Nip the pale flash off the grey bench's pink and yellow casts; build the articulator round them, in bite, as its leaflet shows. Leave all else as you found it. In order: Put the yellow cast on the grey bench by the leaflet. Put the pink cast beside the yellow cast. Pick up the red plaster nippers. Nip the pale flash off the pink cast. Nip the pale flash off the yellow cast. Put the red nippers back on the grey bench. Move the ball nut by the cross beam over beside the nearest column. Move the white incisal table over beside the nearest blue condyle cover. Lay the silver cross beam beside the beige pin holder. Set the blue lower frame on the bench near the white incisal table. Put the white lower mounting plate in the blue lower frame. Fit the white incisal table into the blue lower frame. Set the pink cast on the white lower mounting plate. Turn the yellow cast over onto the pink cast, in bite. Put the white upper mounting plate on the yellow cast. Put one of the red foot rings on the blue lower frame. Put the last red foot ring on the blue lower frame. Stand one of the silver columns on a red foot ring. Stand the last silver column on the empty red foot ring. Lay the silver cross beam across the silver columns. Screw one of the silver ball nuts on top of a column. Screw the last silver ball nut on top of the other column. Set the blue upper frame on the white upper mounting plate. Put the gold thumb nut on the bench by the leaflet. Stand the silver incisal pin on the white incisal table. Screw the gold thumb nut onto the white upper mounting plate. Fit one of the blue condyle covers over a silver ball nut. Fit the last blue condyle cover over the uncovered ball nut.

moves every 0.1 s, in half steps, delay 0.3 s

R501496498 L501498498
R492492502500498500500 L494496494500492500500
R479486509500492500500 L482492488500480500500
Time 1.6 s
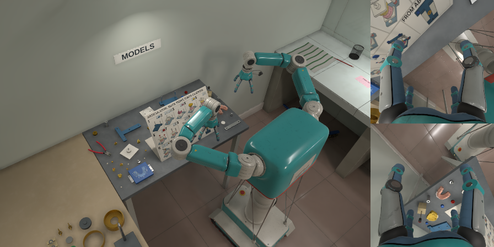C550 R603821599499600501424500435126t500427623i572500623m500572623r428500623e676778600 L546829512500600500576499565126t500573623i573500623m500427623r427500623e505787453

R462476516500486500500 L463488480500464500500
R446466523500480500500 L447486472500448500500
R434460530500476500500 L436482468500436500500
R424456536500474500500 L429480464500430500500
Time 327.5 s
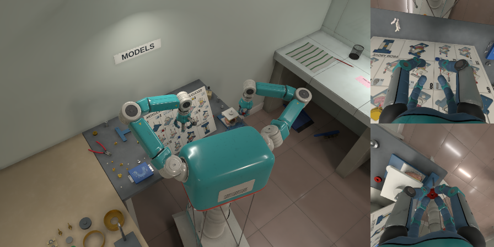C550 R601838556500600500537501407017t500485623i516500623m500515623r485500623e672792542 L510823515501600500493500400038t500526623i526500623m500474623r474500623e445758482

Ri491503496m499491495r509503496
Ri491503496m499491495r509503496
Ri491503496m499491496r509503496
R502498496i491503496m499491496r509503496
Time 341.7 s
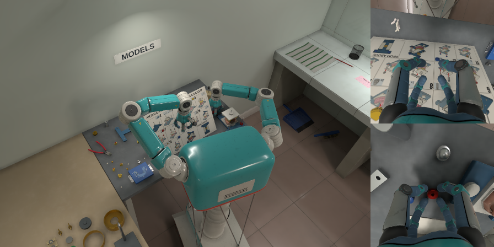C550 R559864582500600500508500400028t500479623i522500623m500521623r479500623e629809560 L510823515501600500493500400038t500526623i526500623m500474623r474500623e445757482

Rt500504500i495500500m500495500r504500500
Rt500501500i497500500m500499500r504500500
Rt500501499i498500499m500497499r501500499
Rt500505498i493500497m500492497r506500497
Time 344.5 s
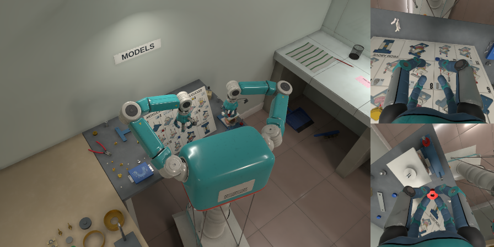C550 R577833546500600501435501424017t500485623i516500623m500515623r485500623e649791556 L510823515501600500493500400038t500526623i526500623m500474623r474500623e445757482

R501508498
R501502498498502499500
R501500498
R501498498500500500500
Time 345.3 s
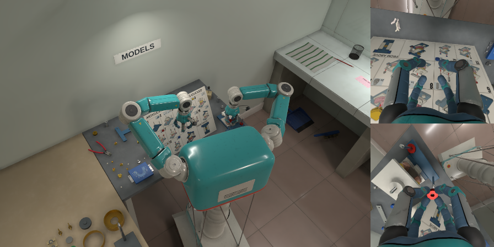C550 R579839543500600500425500434017t500485623i516500623m500515623r485500623e651793555 L510823515501600500493500400038t500526623i526500623m500474623r474500623e445757482

R503520495
R502520496
R502518496
R501516498
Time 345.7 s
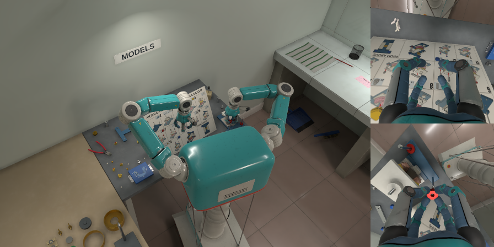C550 R580841542500600500425500434017t500485623i516500623m500515623r485500623e651794555 L510823515501600500493500400038t500526623i526500623m500474623r474500623e445757482

R501510498
R501506498
hold
hold
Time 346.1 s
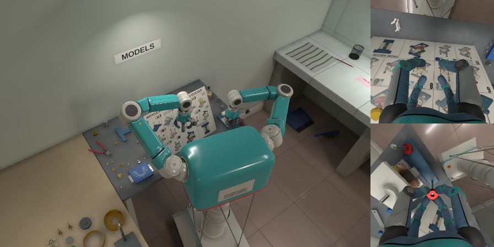C550 R580845542500600500425500434017t500485623i516500623m500515623r485500623e651797555 L510823515501600500493500400038t500526623i526500623m500474623r474500623e445757482

hold
R499510497
R501522498
R501532498
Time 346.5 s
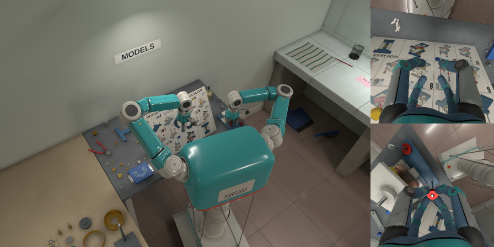C550 R580846542500600500425500434017t500485623i516500623m500515623r485500623e651797555 L510823515501600500493500400038t500526623i526500623m500474623r474500623e445757482

R500538500
R500540500
R501538498
R501532498
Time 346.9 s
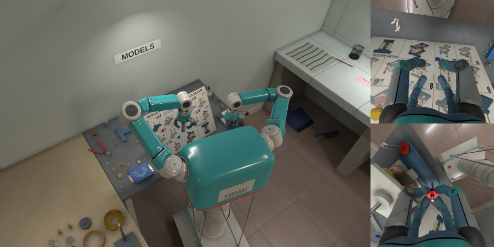C550 R580851542500600500425500434017t500485623i516500623m500515623r485500623e651800555 L510823515501600500493500400038t500526623i526500623m500474623r474500623e445757482

R501522498
R501512498
R500508500
Re500498500
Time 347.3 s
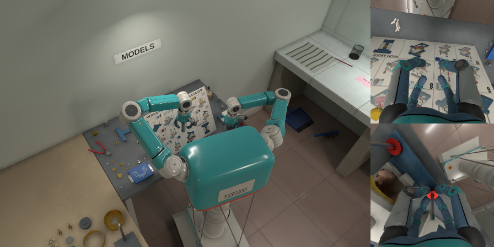C550 R580859542500600500425500434017t500485623i516500623m500515623r485500622e652805555 L510823515501600500493500400038t500526623i526500623m500474623r474500623e445757482

hold
hold
hold
R500504500t500503499i494500498m500494498r506500498
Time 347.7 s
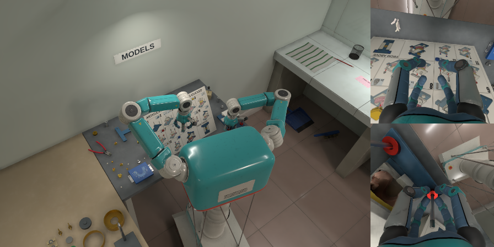C550 R580861542500600500425500433017t500485623i516500623m500515622r485500622e652806555 L510823515501600500493500400038t500526623i526500623m500474623r474500623e445757482

R500502500t500501499i498500499m500498499r502500499
Rt500499500i501500500m500501500r499500500
R501498498t500498500i502500500m500502500r498500500
R501484498t500497500i504500500m500504500r496500500
R501464498t500496500i505500500m500505500r495500500
R499438497t500495500m500505500r495500500
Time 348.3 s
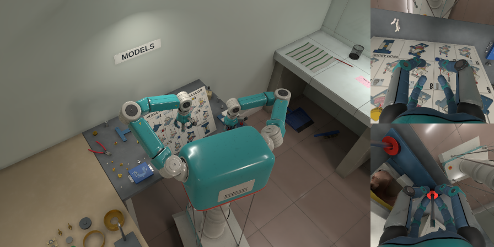C550 R580861542500600500425500433018t500484623i516500623m500516622r485500622e652805555 L510823515501600500493500400038t500526623i526500623m500474623r474500623e445757482

R500422500
R499410506i502500501m500502501
R497406514r498500501
R489422542500502500500
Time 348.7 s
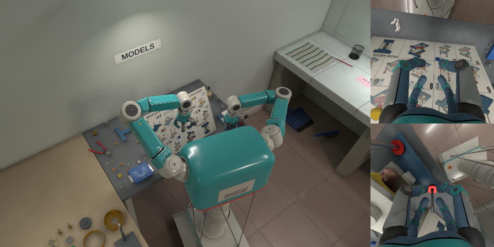C550 R580854542500600500425500434027t500480623i521500623m500520622r480500622e651801555 L510823515501600500493500400038t500526623i526500623m500474623r474500623e445757482

R483448570500504500500
R479474589500504500500
R478490595500504500500
R478502595500506500500
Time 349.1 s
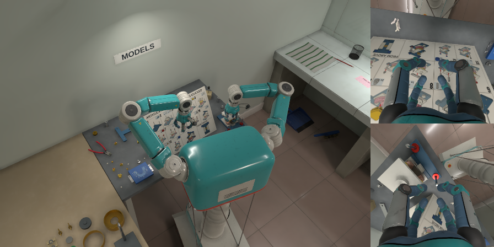C550 R579836546500600501425500434031t500478623i523500623m500522623r478500623e650792555 L510823515501600500493500400038t500526623i526500623m500474623r474500623e445757482

R478510595500506500500
R479514593502506501500e465506511
R479518593502506501500
R479520593502506501500
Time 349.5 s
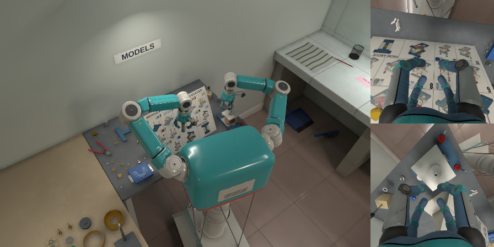C550 R574833567500600500422500437031t500478623i523500624m500522623r477500623e645792557 L510823515501600500493500400038t500526623i526500623m500474623r474500623e445757482

R478524591502506501500
R481522581502504501500
R485520567500504500500
R487514550502504501500
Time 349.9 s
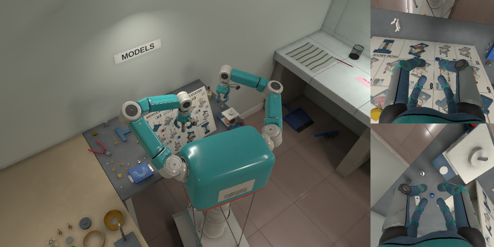C550 R569837588500600500420500440031t500478623i523500624m500522623r477500623e635794560 L510823515501600500493500400038t500526623i526500623m500474623r474500623e446757482

R491508534
R496504520502502501500
R498502512
hold
